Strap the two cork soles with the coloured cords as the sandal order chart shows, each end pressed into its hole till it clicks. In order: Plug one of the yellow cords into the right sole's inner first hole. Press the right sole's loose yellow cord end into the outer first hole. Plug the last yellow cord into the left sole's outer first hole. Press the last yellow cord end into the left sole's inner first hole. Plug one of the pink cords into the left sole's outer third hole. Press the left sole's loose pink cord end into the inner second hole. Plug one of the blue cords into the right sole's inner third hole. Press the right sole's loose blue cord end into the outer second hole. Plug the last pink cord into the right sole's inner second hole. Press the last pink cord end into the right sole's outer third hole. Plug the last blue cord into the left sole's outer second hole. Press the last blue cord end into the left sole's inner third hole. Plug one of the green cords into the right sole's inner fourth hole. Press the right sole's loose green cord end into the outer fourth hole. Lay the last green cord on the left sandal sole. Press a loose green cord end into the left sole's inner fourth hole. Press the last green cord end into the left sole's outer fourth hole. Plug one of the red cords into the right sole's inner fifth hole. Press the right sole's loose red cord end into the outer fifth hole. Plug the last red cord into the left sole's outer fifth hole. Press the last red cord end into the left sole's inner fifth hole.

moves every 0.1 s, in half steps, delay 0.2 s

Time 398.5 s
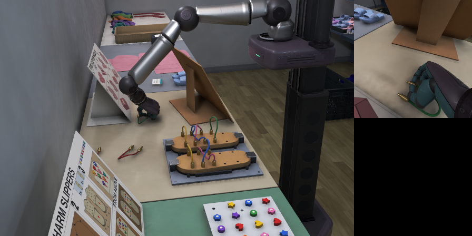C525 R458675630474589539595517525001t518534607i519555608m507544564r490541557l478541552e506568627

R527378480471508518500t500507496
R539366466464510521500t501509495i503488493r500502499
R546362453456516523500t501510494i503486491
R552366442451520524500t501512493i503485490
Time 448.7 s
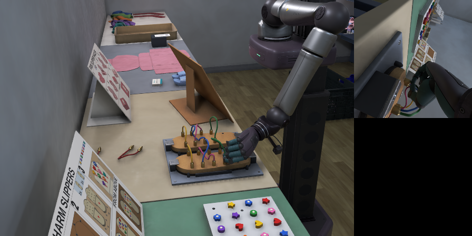C525 R528660513408538512487499401000t517537606i520550607m507545563r490542556l478542551e613558540

R501506504t503518490i504484488m500500501r500500501
R500500502t501511495i501494495m500498503l501498502
R503498503t500496500i498511500m500500506r500499505l500499504
R508498502t500491502i498516500m500500506r500498506l501498505
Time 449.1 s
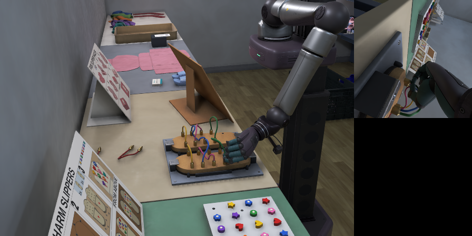C525 R528660513409539512487500401000t518537606i520550607m507544564r490543557l478541551e613557540

R518500500t499488503i496517501m500500506l500499504
R527490500500500500500t500492502i497509501m500500506l500500502
R543464508502502498500t500498499i499502500r500500502l500500502e504446509
R558432515i500499500m500500502r500500502e489404514
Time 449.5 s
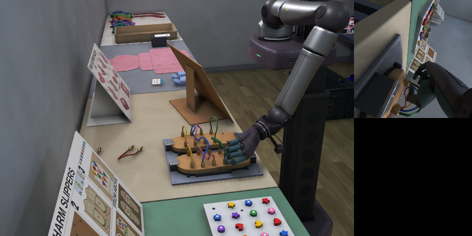C525 R529660512409539512487500401012t517528608i518566608m507544571r490541562l478539556e614556540

R577406514r500500502l501500502e490378524
R588400510498500502500t500501500r500500502e485378529
R571426504498498502500l501500501e488412526
R540460503r500499501
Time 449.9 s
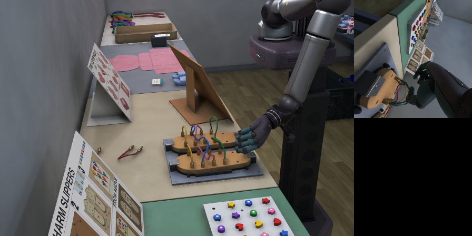C525 R540649514409540513486501401013t517527606i517566608m507544574r490541564l478539558e614544542

Rr500499501
hold
hold
hold
